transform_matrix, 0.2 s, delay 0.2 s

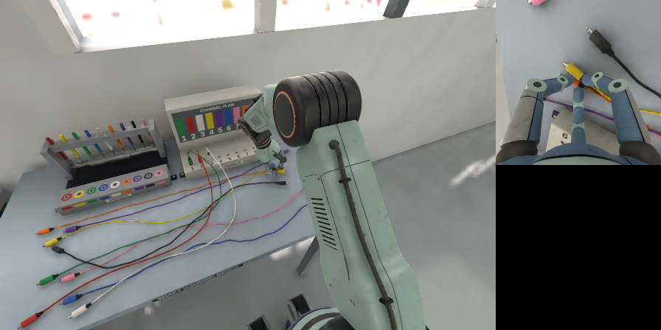R 504 -158 26, -11 -38 -92, 29 87 -39, 15, tips 0 -16 146, 14 7 145, -13 8 145. Base. Camera 47 176 631, 62 -29 -73, -42 -91 0
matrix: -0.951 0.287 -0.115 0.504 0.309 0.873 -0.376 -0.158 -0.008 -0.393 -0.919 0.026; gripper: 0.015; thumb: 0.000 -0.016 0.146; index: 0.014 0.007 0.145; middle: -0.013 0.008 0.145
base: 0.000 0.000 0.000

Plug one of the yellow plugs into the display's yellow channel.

matrix: -0.951 0.305 -0.061 0.505 0.311 0.928 -0.204 -0.157 -0.006 -0.213 -0.977 0.019; gripper: 0.020; thumb: 0.000 -0.018 0.147; index: 0.016 0.009 0.146; middle: -0.015 0.009 0.146
